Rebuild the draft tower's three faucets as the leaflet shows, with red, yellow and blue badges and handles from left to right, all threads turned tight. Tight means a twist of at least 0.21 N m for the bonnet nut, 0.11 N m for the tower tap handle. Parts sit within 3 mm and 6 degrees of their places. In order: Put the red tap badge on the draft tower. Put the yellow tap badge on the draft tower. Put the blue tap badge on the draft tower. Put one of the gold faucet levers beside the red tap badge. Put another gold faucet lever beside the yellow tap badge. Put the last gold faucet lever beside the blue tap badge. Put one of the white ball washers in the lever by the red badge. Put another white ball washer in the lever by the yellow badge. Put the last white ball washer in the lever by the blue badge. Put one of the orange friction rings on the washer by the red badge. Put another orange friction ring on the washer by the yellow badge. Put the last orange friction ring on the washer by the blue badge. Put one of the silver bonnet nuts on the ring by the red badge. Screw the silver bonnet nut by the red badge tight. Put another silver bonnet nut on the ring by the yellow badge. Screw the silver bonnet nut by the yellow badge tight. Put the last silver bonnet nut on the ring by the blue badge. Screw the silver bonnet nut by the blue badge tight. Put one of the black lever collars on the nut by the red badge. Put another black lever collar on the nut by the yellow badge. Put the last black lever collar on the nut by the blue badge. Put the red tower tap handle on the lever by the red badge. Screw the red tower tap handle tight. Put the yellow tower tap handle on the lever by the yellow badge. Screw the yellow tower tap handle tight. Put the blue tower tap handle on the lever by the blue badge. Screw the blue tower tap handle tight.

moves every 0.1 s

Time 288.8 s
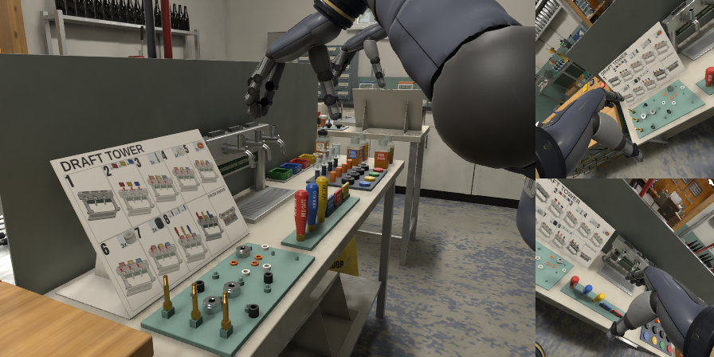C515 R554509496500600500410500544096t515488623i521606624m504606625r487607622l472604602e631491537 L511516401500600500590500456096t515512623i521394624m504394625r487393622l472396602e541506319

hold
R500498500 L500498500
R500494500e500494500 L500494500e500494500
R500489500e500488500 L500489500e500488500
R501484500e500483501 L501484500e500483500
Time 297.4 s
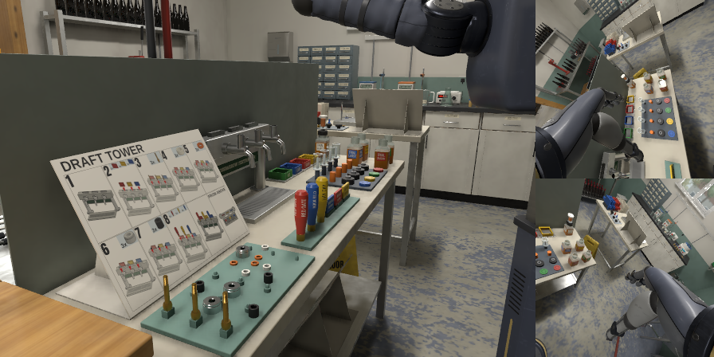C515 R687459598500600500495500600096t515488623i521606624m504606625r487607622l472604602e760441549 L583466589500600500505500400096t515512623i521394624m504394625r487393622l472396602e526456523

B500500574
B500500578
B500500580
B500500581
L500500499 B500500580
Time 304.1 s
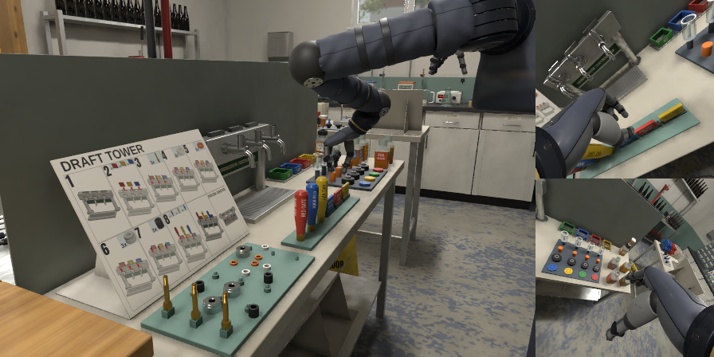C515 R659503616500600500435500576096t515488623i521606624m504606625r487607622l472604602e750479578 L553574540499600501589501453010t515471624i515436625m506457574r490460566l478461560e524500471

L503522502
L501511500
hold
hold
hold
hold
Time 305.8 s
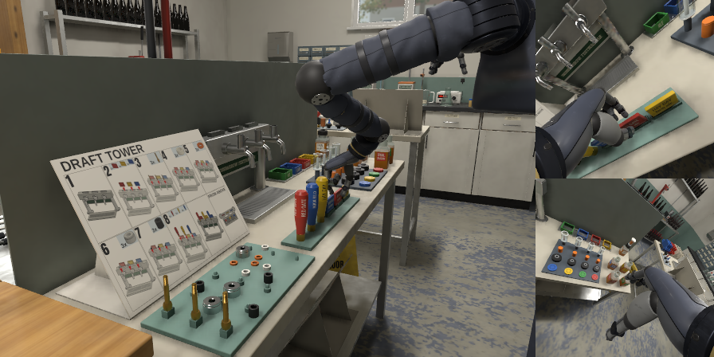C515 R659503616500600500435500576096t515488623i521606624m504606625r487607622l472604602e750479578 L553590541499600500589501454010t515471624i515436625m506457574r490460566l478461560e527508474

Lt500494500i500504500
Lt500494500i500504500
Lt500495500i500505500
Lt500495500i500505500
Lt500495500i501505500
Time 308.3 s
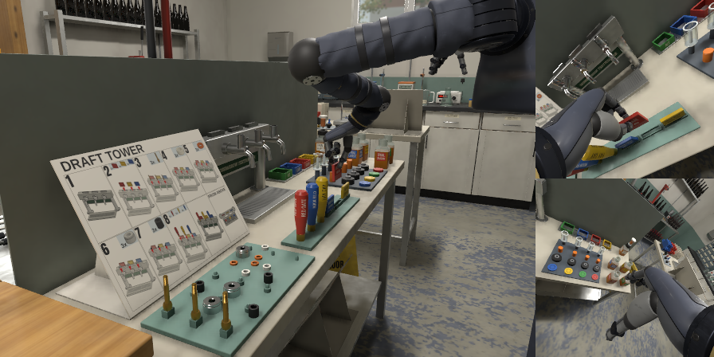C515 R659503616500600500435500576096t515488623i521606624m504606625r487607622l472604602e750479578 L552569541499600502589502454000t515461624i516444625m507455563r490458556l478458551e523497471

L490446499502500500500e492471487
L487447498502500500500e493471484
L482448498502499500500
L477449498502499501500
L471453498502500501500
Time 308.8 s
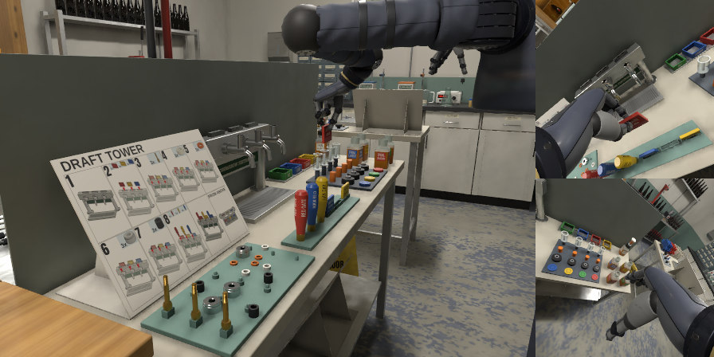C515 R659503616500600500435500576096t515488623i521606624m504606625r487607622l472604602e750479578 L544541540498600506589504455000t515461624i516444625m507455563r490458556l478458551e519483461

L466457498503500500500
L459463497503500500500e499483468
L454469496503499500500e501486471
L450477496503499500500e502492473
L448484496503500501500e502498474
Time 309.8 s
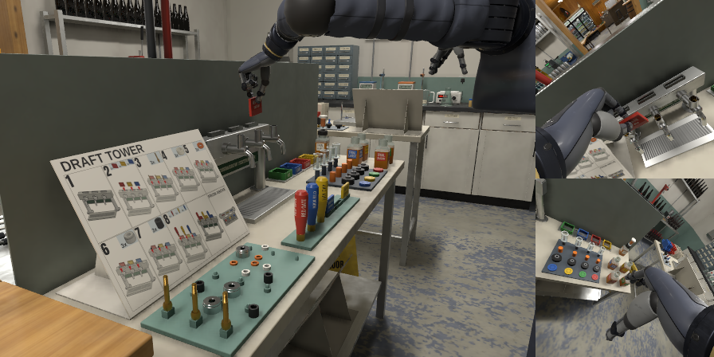C515 R659503616500600500435500576096t515488623i521606624m504606625r487607622l472604602e750479578 L492521537497599515590509457000t515461624i516444625m507455563r490458556l478458551e520476438

L447513496503500500500
L450515496
L456515497502499501500
L467512499e498503508
L478509499e499500506
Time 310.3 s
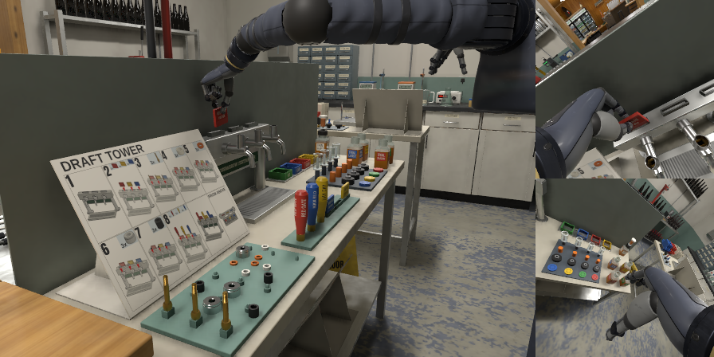C515 R659503616500600500435500576096t515488623i521606624m504606625r487607622l472604602e750479578 L467528536497598518590510457000t515461624i516444625m507455563r490458556l478458551e519479440

L489504500t503488496r499499500
hold
hold
hold
L499503501
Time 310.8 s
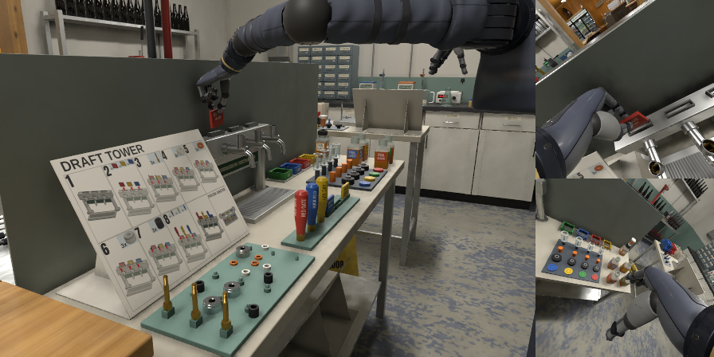C515 R659503616500600500435500576096t515488623i521606624m504606625r487607622l472604602e750479578 L465529536496598518590511458000t516462624i516444625m507455563r490457556l478458551e519479441

L498506501500499500500
L499506501
L500505501
L500505500
L500504499
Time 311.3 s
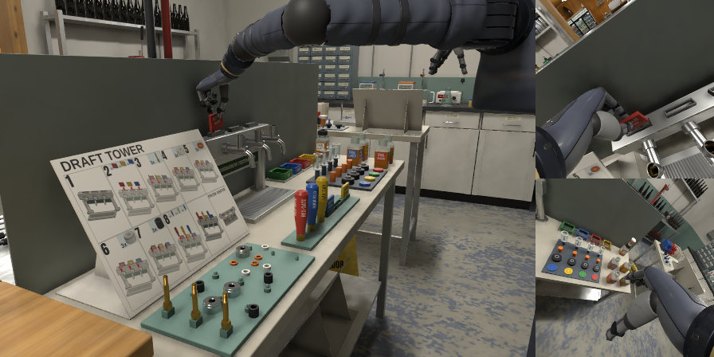C515 R659503616500600500435500576096t515488623i521606624m504606625r487607622l472604602e750479578 L464532536496598518590511458000t516462624i516444625m507455563r490457556l478458551e519480442

L499503498
L499503497499500501500
L500503499496500502500
L501502502495500502500
L502503504494500503500
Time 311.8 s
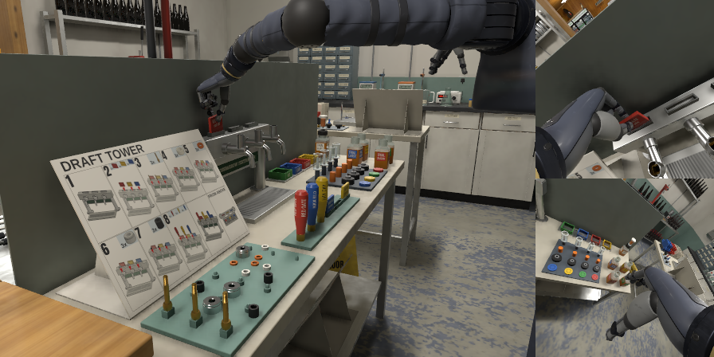C515 R659503616500600500435500576096t515488623i521606624m504606625r487607622l472604602e750479578 L464533536494599513590511458000t516462624i516444625m507455563r490457556l478458551e519480444

L502504504494500503500
L502504504495500503500
L502503503495499502500
hold
L501500501499500501500
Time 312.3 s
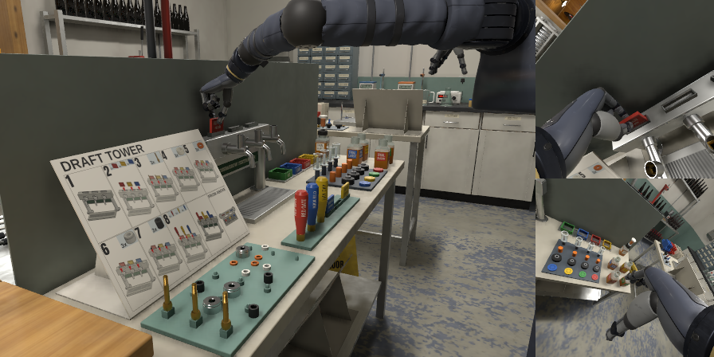C515 R659503616500600500435500576096t515488623i521606624m504606625r487607622l472604602e750479578 L465535537490599505590511457000t516462624i516444625m507455563r490457556l478458551e519480448

hold
hold
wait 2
Lt500494498i501506498
Lt500499500i500501500
Lt500502500i500498500
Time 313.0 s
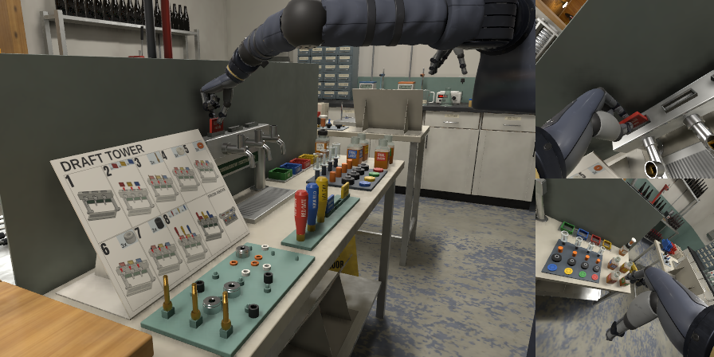C515 R659503616500600500435500576096t515488623i521606624m504606625r487607622l472604602e750479578 L465535537489599505590512457000t515462624i516443625m507455563r490457556l478458551e519480448

Lt501503500i500497500
Lt501503500i500496500
Lt500503500i499497500
Lt499503500m500502503r500501502l501502502
Lm500502505r500502506l500501503
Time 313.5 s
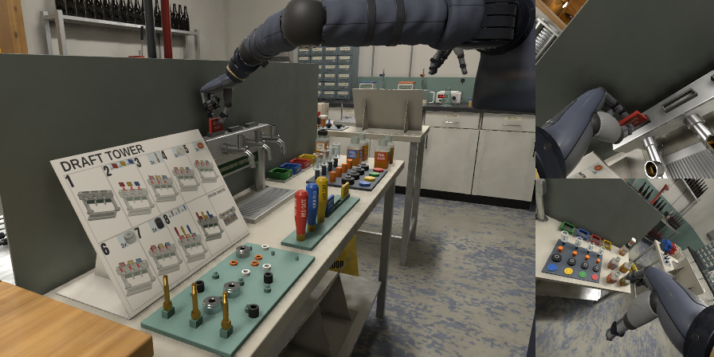C515 R659503616500600500435500576096t515488623i521606624m504606625r487607622l472604602e750479578 L465535537489599505590512457005t516467625i515439626m507456564r490458557l478459552e519480448

Lm500501508r500500505l501502506
Lr500500503
L500496500m500499504r500500502l500500503
L500488500m500500502r500500502l500500502
L507483501t500503500i500497500m499500502r500500502
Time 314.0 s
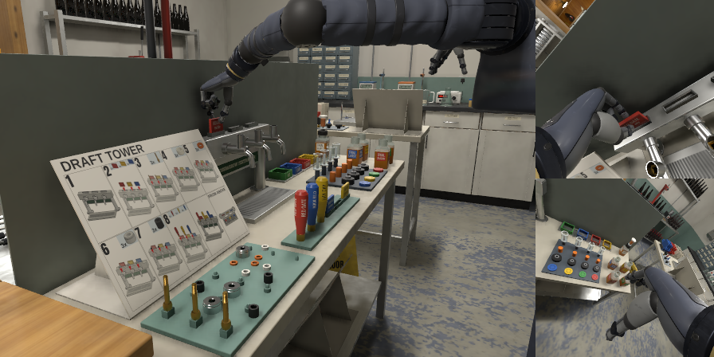C515 R659503616500600500435500576096t515488623i521606624m504606625r487607622l472604602e750479578 L465533537489599505590512457005t515468625i515438626m507457572r490459563l478460558e519480448

L518482504r500500502
L532487507500500499500i500498500l501500501
L544495509m500500501r500501501e500495500
L551503511499501499500r500501501e500496502
L553510511499501498500e499501507
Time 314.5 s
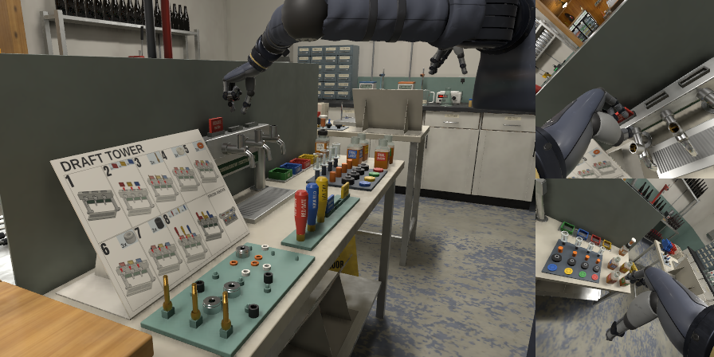C515 R659503616500600500435500576096t515488623i521606624m504606625r487607622l472604602e750478578 L483528541490599505590511457009t515471624i515436626m506457574r490459565l479461560e519477447

L552517511e499505511
L551521511499500498500e499505514
L550524510
R500499500 L549525510499501498500
L548527510499501498500
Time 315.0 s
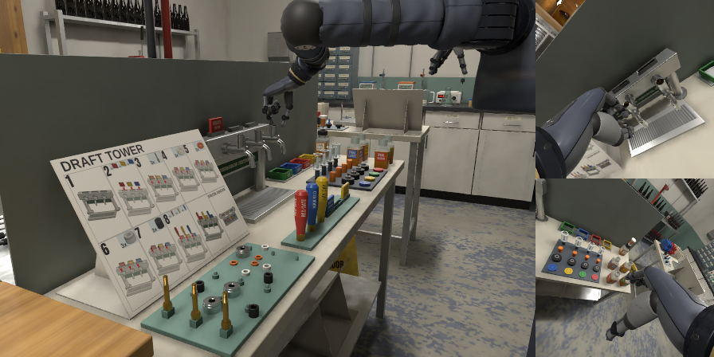C515 R659503616500600500435500576096t515488623i521606624m504606625r487607622l472604602e750479578 L510539546493600504589508456009t515471624i515436626m506457575r490460566l479461560e519481455

L547528510499501498500
L546529510499501498500e504513528
L545530510499501498500e506515530
L545532510499501498500e508518531
L545533509e510520531
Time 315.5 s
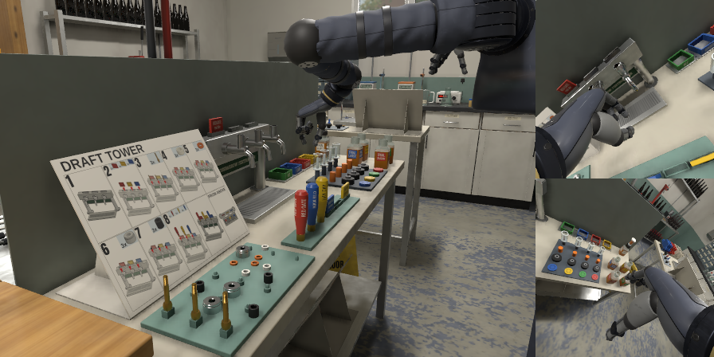C515 R659503616500600500435500576096t515488623i521606624m504606625r487607622l472604602e750479578 L532553551496600502589505455009t515471624i515436626m506457575r490460566l479461560e521490469

L543533508499500499500
L542534509499500499500
L540535508499501499500
L537534507
L528529506500500499500e515519519
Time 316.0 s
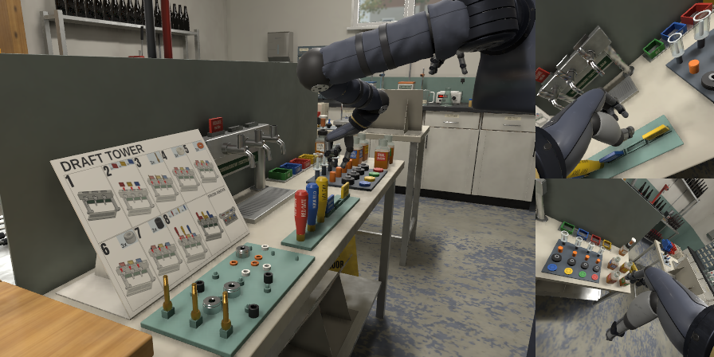C515 R659503616500600500435500576096t515488623i521606624m504606625r487607622l472604602e750479578 L555572555498600501589502454009t515471624i515436626m506457575r490460566l479461560e530503485

L518523504e511513513
L509514501
L504506500
hold
hold
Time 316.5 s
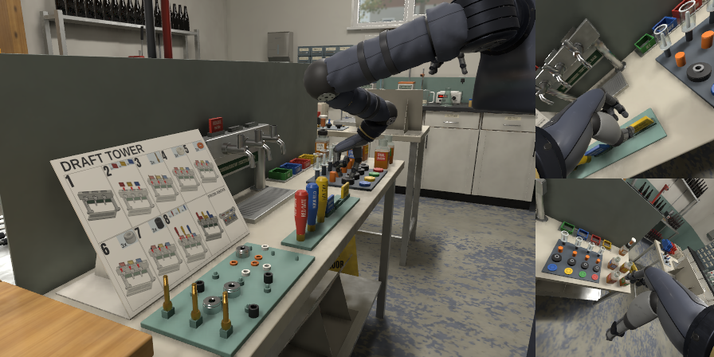C515 R659503616500600500435500576096t515488623i521606624m504606625r487607622l472604602e750479578 L562580557498600501589502454009t515471624i515436626m506457575r490460566l479461560e533507489

hold
L499508501
L499516502500501499500
L499519501
L499518500
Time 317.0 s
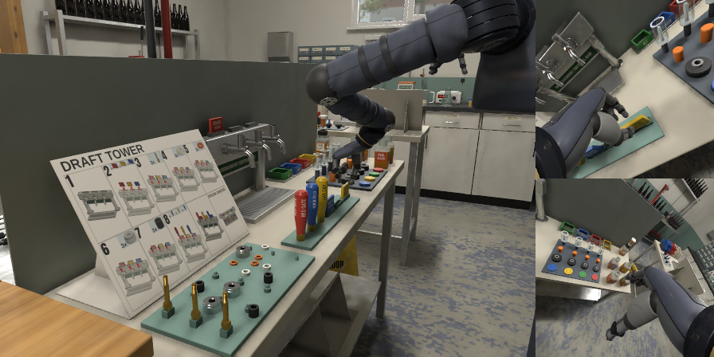C515 R659503616500600500435500576096t515488623i521606624m504606625r487607622l472604602e750479578 L562587558499600500588501453009t515471624i515436626m506457575r490460566l479461560e534510488

L500515500
L501511500
hold
L500501500
hold
Lt500495500i500505500
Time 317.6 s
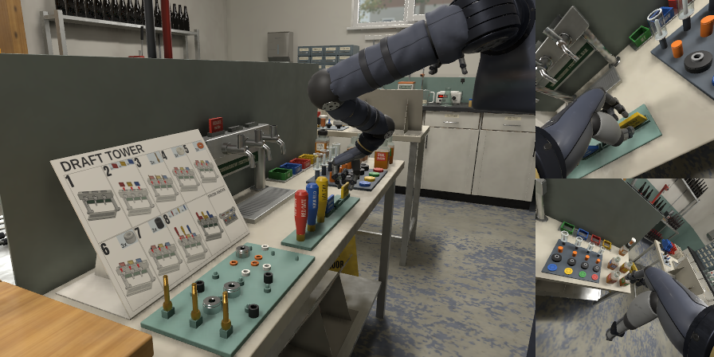C515 R659503616500600500435500576096t515488623i521606624m504606625r487607622l472604602e750479578 L562590558499600500588501453009t515471624i515436626m506457575r490460566l479461560e536513488

hold
Lt500495500i500506500
Lt500495500i501506500
Lt500495500i501506500
Lt500495500i501506500
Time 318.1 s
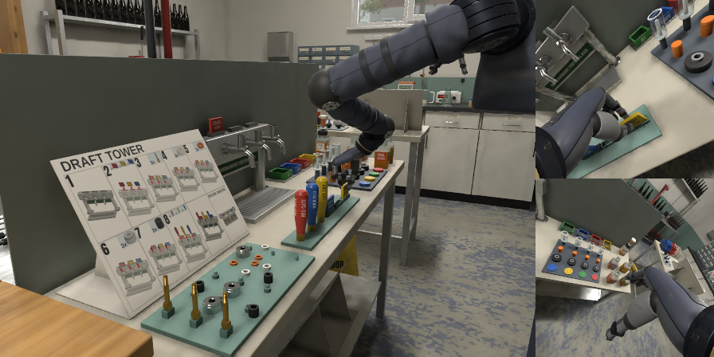C515 R659503616500600500435500576096t515488623i521606624m504606625r487607622l472604602e750479578 L562590558499600501588501453000t515464625i516443626m506457575r490460566l479461560e535513488

Lt500496498i500505498m500500499
Lt501491497i502509496m500500497r500500498l500500498
Lt501486494i502513494r500500497
Lm500500497r500500497l501500497
Li502513495m500500497r500500497
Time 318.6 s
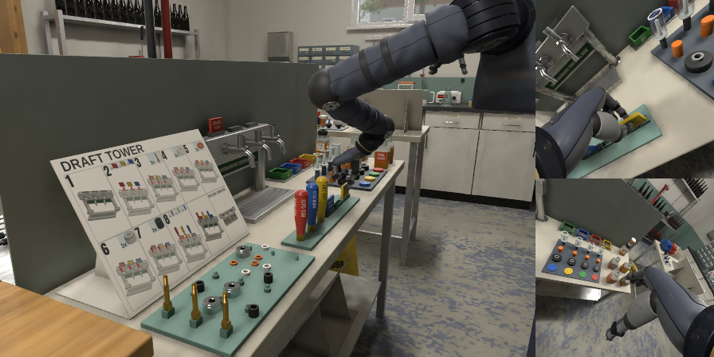C515 R659503616500600500435500576096t515488623i521606624m504606625r487607622l472604602e750479578 L562590558499600500588501453000t515463624i516445625m506457571r490460563l479461557e535513488

Lm500500497r500500497l501499498
Lm500500497r500500497l500500498
hold
Lm500500497r500499497l500500498
L500497500e499496502
L500493500m500500497r500499498l500499498e498494502
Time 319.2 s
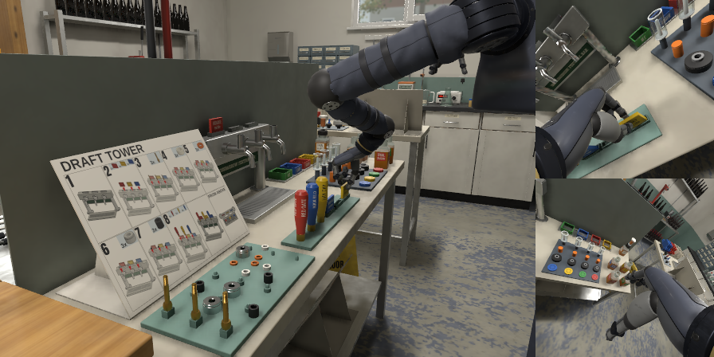C515 R659503616500600500435500576096t515488623i521606624m504606625r487607622l472604602e750479578 L562590558499600500588501453000t515463624i516445625m506456566r490459558l479460553e535512488

L500490500e497494500
L500489499t502487496m500499498r500499498l500499498e497494500
L499487500
L498484500
L495476500
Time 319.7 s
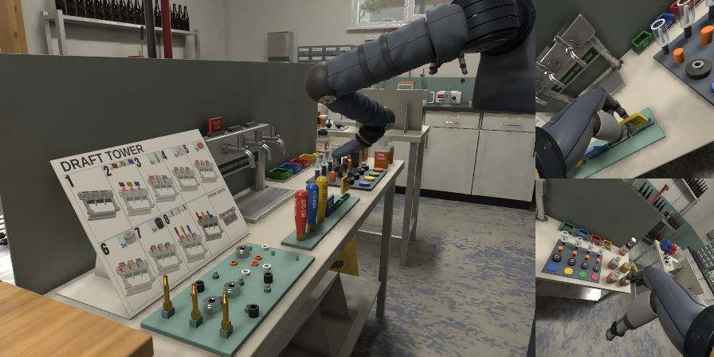C515 R659503616500600500435500576096t515488623i521606624m504606625r487607622l472604602e750479578 L561583558499600501588501453000t515463624i516445625m506455564r490458556l478459551e533508488

L490465500501500500500
L483457500502499500500e486474490
L475454499502499500500e484470485
L469454500502500500500e484471480
L464456500502500500500e486473478
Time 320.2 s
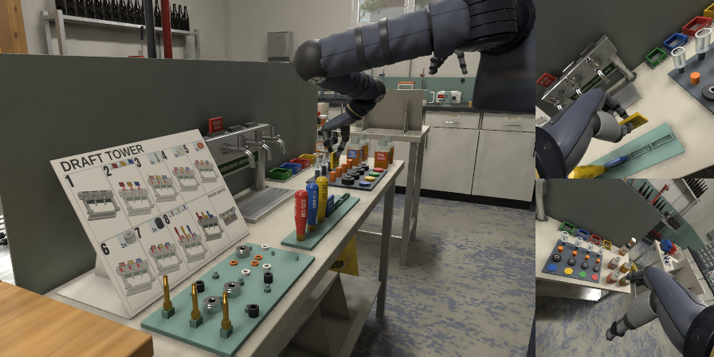C515 R659503616500600500435500576096t515488623i521606624m504606625r487607622l472604602e750479578 L551562558499600504589503454000t515463624i516445625m506455564r490458556l478459551e526496481

L461458501503499501500e487475476
L459460501503499501500e489476476
L457463500503499501500
L454465500504499500500
L453468500504499500500
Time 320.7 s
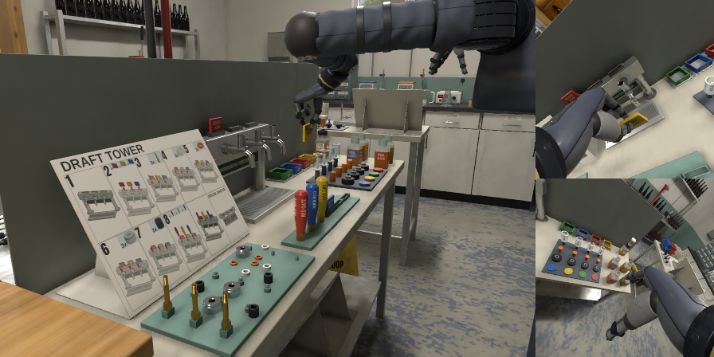C515 R659503616500600500435500576096t515488623i521606624m504606625r487607622l472604602e750479578 L531543558498600509589506455000t515463624i516445625m506455564r490458556l478459551e521484468

L451470501503499501500
L450473501503499501500
L449476501503499500500e497489486
L447480500503499500500e499491489
L445485500503499501500e499496493
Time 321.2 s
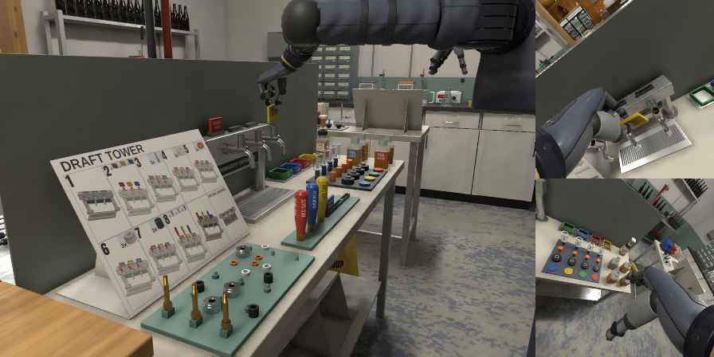C515 R659503616500600500435500576096t515488623i521606624m504606625r487607622l472604602e750479578 L501527559498599515590508457000t515463624i516445625m506455564r490458556l478459551e519479460

L447492500503499501500e501501497
L450500501e500502502
L459507501502500501500e500503505
L472511501
L485510500
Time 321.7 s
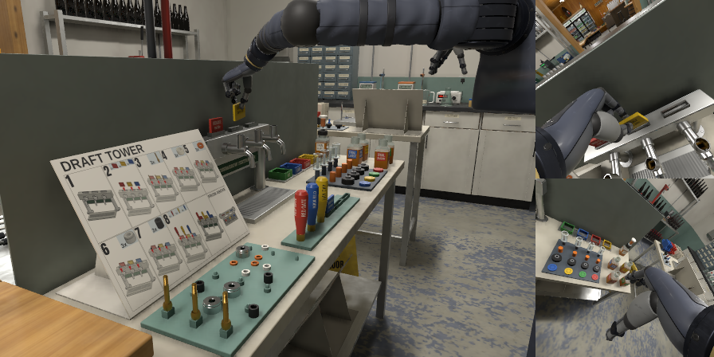C515 R659503616500600500435500576096t515488623i521606624m504606625r487607622l472604602e750479578 L478527560497598518590511458000t515463624i516445625m506455564r490458556l478459551e519479461

hold
L499500500
hold
hold
L500503500500498499500
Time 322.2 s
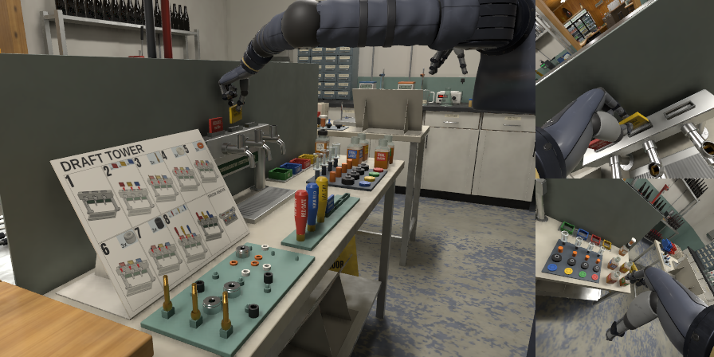C515 R659503616500600500435500576096t515488623i521606624m504606625r487607622l472604602e750479578 L476528560496598518590511458000t515463624i516445625m506455564r490458556l478459551e519480461

L499506500500497499500
L499506500
L499505500
L500505500
L500504499
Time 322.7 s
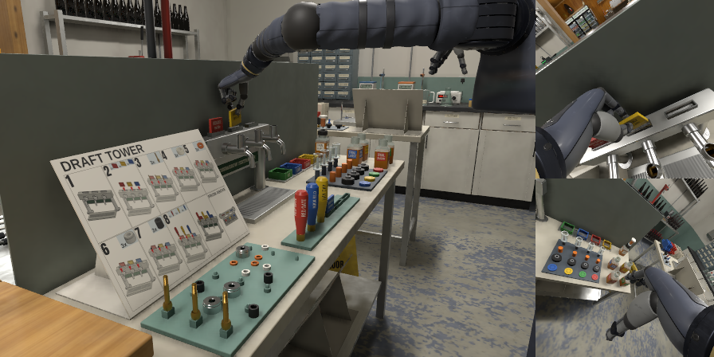C515 R659503616500600500435500576096t515488623i521606624m504606625r487607622l472604602e750479578 L476531560497598518591510461000t515463624i516445625m506455564r490458556l478459551e519481462

L500503498499500500500
L499502497498500501500
L500503499497500502500
L501503502496500502500
L501503504494500503500
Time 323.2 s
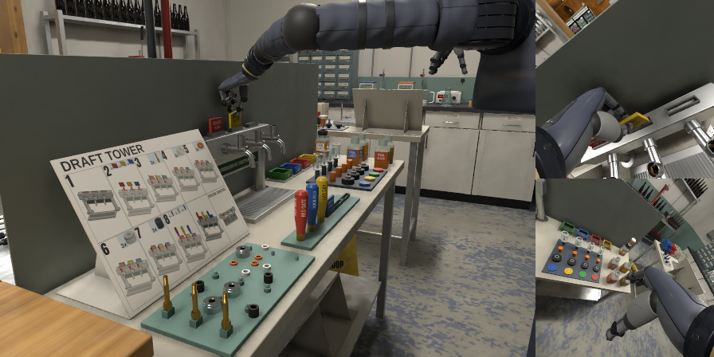C515 R659503616500600500435500576096t515488623i521606624m504606625r487607622l472604602e750479578 L476533559495599514591511460000t515463624i516445625m506455564r490458556l478459551e520482464

L502503504494499503500
L502503504494499503500
L502503503495500502500
L501502502497500501500
hold
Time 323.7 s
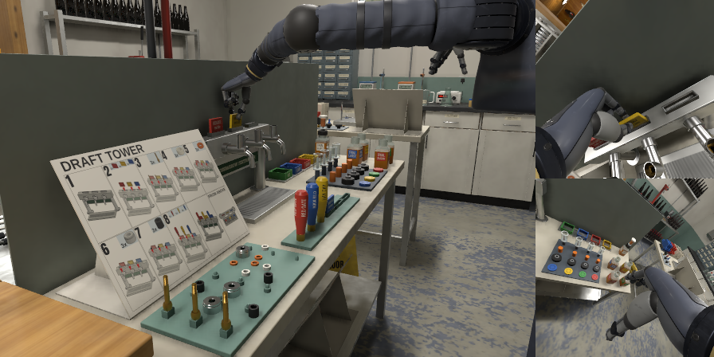C515 R659503616500600500435500576096t515488623i521606624m504606625r487607622l472604602e750479578 L476535561491599505591511460000t515463624i516445625m506455564r490458556l478459551e521481469

hold
hold
Lt501493498i501506498
Lt501500500i500501500
Lt500501500i500499500
Lt500503500i500498500
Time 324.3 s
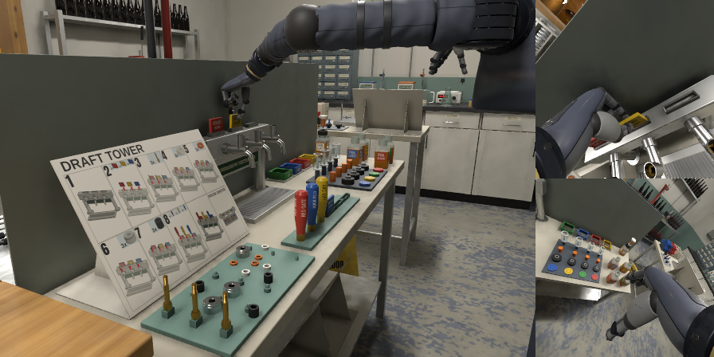C515 R659503616500600500435500576096t515488623i521606624m504606625r487607622l472604602e750479578 L476535561491599505591511460000t515464624i516444626m506455564r490458556l478459551e521481469

Lt500503500i500496500
Lt500503500
Li499496500m500500502r500501502l500501501
Lm500499504r500501504l500501503
Lm500501506r500501507l501501506
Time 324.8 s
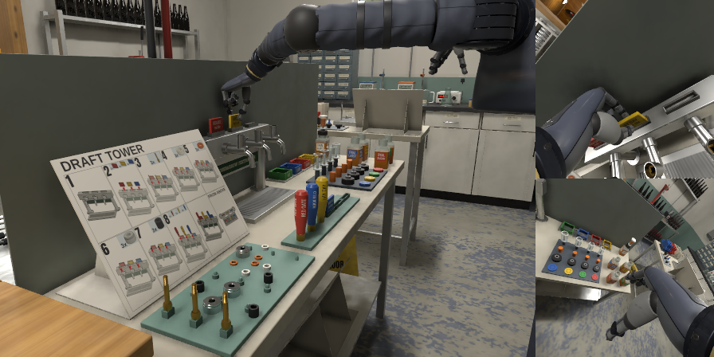C515 R659503616500600500435500576096t515488623i521606624m504606625r487607622l472604602e750479578 L476535561491599505591511460006t515468624i516439626m506455565r490459557l478460552e521481469

Lm500500504l501501505
L501496500m500502505r500500504l500500503
L501489500m500501504l500500502
L505483497t500503500i500497500r500500502
L514482493m500500502r500500502l500500502
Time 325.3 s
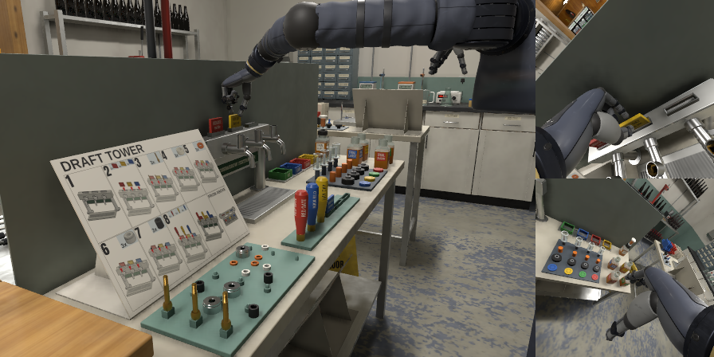C515 R659503616500600500435500576096t515488623i521606624m504606625r487607622l472604602e750479578 L476532561491599505591511460006t515468624i515438626m506457573r490459564l478461558e520480468

L525487488500501500500i500498500
L536497482m500500501l501500501e497493477
L543507478499501499500
L545515478499501498500
L543523479499501497500
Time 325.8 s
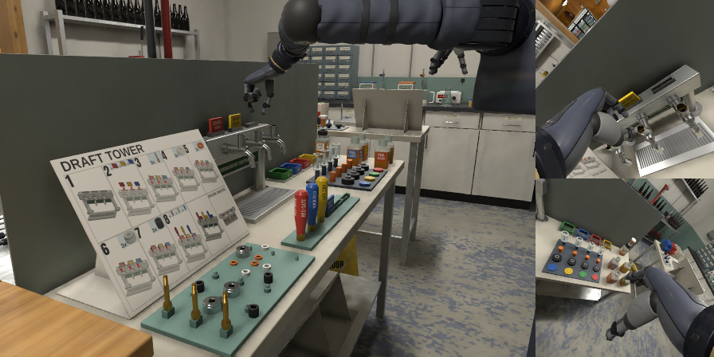C515 R659503616500600500435500576096t515488623i521606624m504606625r487607622l472604602e749479578 L496531551491599505590510459010t515471624i515436626m506457574r490459566l479461560e519478457

L542528480498501497500
L540530480
L539531481499501498500e500509491
L538532481499502498500
L538533482498502498500
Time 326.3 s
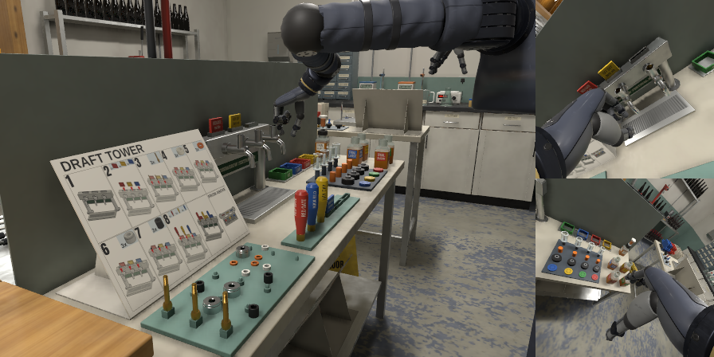C515 R659503616500600500435500576096t515488623i521606624m504606625r487607622l472604602e750479578 L515545542494600504590507457010t515471624i515436626m506457574r490459566l479461560e519484452

L537535483498501498500
L535536484499501498500
L534537484499501498500
L534538483499501498500e503518505
L531537484
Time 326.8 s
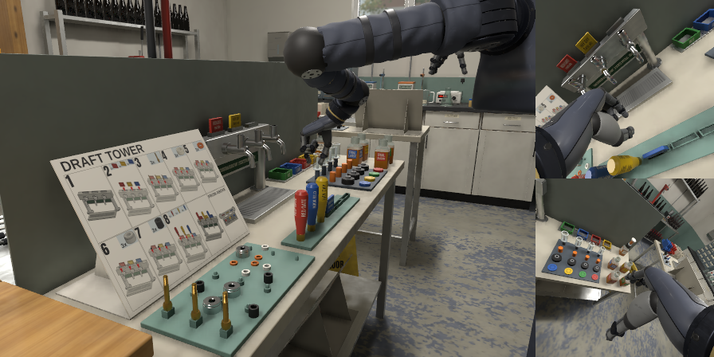C515 R659503616500600500435500576096t515488623i521606624m504606625r487607622l472604602e750479578 L536566531498600501589503455010t515471624i515436626m506457574r490459566l479461560e520494453

L527535487500501499500
L521530490
L513523493
L507515497
hold
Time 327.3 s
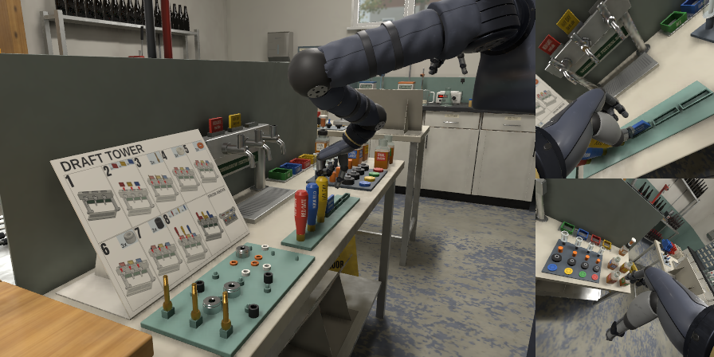C515 R659503616500600500435500576096t515488623i521606624m504606625r487607622l472604602e750479578 L546580527498600501589502454010t515471624i515436626m506457574r490459566l479461560e522503455

hold
hold
hold
hold
Le502508493
Le507520486
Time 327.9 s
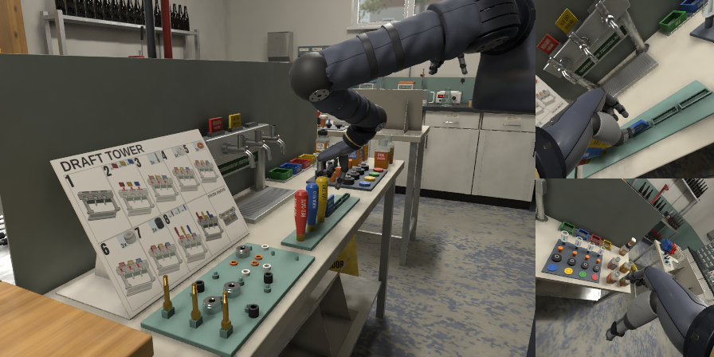C515 R659503616500600500435500576096t515488623i521606624m504606625r487607622l472604602e750479578 L546580527499600501589502454010t515471624i515436626m506457574r490459566l479461560e523505454

Le510526482
Le512527482
L500500500500500500500e513527483
Le515527484
Le517527485
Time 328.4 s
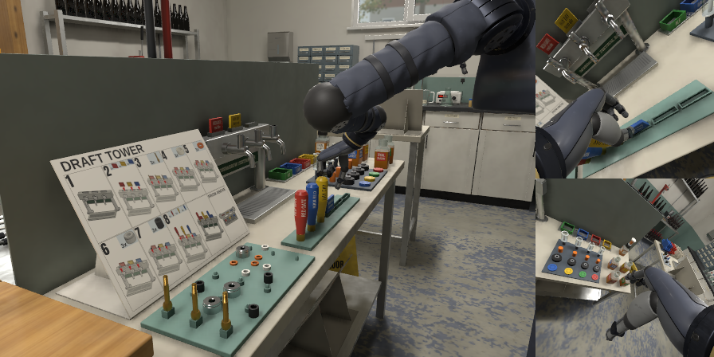C515 R659503616500600500435500576096t515488623i521606624m504606625r487607622l472604602e750479578 L546580527499600501589501454010t515471624i515436626m506457574r490459566l479461560e529519445

Le518527486
Le520527487
Le522527488
Le524526490
Le526526491
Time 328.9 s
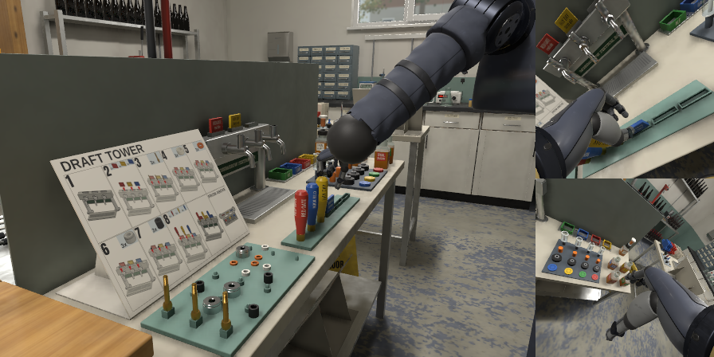C515 R659503616500600500435500576096t515488623i521606624m504606625r487607622l472604602e750479578 L546580527499600501589501454010t515471624i515436626m506457574r490459566l479461560e540533438

Le529527492
Le532527494
Le534526496
Le536526498
Le532521499
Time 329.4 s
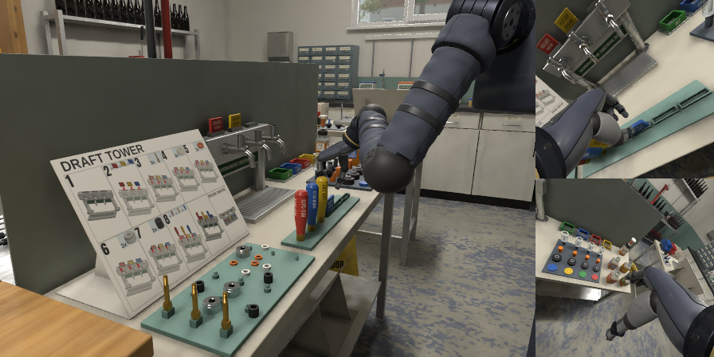C515 R659503616500600500435500576096t515488623i521606624m504606625r487607622l472604602e750479578 L546580527499600501589501454010t515471624i515436626m506457574r490459566l479461560e558547436

hold
L500500500
hold
hold
L500501500
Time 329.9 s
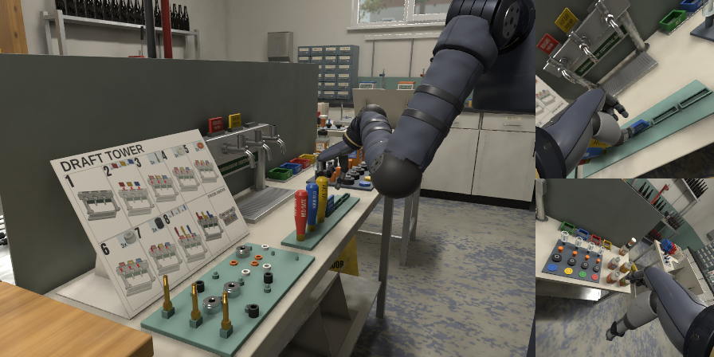C515 R659503616500600500435500576096t515488623i521606624m504606625r487607622l472604602e750479578 L546580527499600501589502454010t515471624i515436626m506457574r490459566l479461560e562550436

L500508500
L500515500
L500518501
L499518501
L500515500
